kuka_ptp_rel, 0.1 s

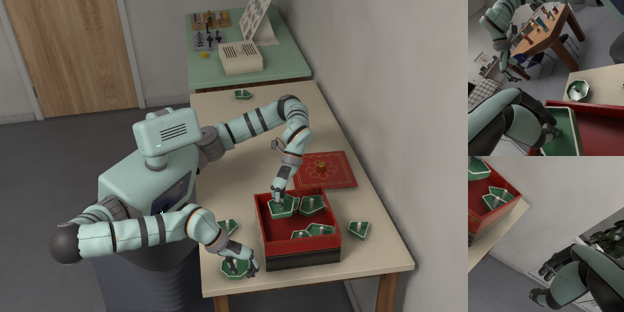R joints 150 79 -113 116 115 -59 55, 553 -155 975, 0 0 -100, 89 46 0, 22, tips 13 22 104, 17 56 105, 4 56 105. L joints 114 77 -66 108 150 -81 -3, 498 118 988, 0 0 -100, -9 100 0, 4, tips 13 -29 104, 18 -43 104, 3 -48 105. Torso joints 100. Base. Camera 1088 -807 1924, -52 64 -57, 81 59 -7

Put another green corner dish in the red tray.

R: PTP_REL {A1 0.14, A2 -0.34, A3 0.02, A4 -0.01, A5 -0.02, A6 -0.10, A7 0.36}
R: GRIP(21.9)
L: PTP_REL {A1 -0.20, A2 0.37, A3 0.11, A4 0.13, A5 0.18, A6 0.02, A7 -0.30}
L: GRIP(0.0)
SET_base({forward 4.6, left -8.2, turn_left -0.94})
